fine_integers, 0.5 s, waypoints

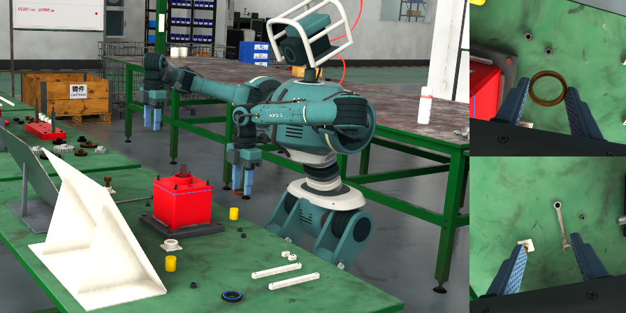R 431 -311 247, 1 0 -100, 0 100 0, 56. L 391 161 151, -1 -1 -100, 0 100 -1, 45. Base. Camera 1423 1582 654, -56 -80 -23, -82 56 6
43143,-31052,24715,30,31350,32,5563,39058,16135,15085,-49,-31354,89,4530,0,0,0

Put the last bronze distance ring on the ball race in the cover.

43143,-31063,24716,29,31351,47,5563,46226,3764,23594,-49,-31418,-4,4069,-1,-17,1
